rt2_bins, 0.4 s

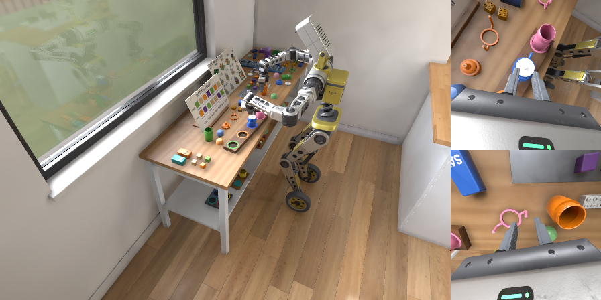R 458 -104 91, 0 0 -100, 20 -98 0, 34. L 379 301 149, 13 -56 -82, -97 -25 1, 26. Base. Camera -176 1770 1196, 34 -67 -66, -90 -44 -2

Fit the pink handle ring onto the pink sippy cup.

0 129 128 95 126 129 128 175 128 128 128 128 128 128 194 128 128 128
